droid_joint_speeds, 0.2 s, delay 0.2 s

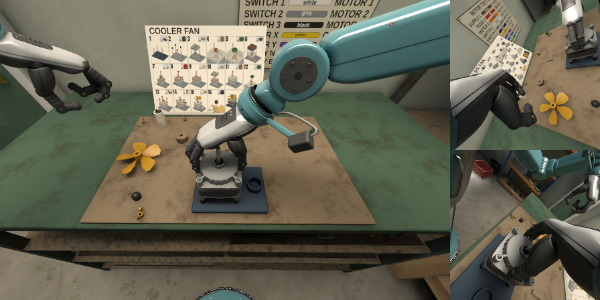R joints 139 25 -117 116 127 -32 -18, 412 13 114, 1 1 -100, 2 100 1, 77, tips 15 0 125, 24 91 125, 7 92 125. L joints 81 57 -27 108 92 -98 0, 499 284 201, 0 0 -100, -70 71 0, 13, tips 17 -27 106, 17 -67 107, 6 -43 75. Torso joints 188. Base. Head 0 48. Camera 200 0 399, 67 0 -74, 0 -100 0

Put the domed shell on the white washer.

[-0.01, 0.00, -0.01, 0.00, -0.01, 0.01, 0.01, 0.28, -0.006, -0.146, 0.005, 0.006, 0.069, 0.005, 0.000, 0.065, 0.006, 0.00, 0.00, 0.00, 0.00, 0.00, 0.00, 0.00, 0.87, 0.000, 0.000, 0.000, 0.000, 0.000, 0.000, 0.000, 0.000, 0.000, 0.000, 0.000, 0.000, 0.00, 0.00, 0.00]
